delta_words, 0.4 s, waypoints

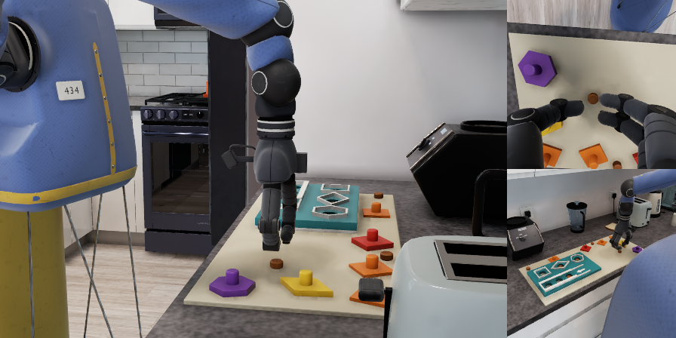R 37 322 996, 1 100 0, 17 0 98, 22, tips 0 -23 159, 15 21 160, -15 21 160. Camera 370, 0 19 98, 100 0 0

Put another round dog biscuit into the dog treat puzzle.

R down 32 away 1 tipaway 0 open 1t500499500i500500500m500500500
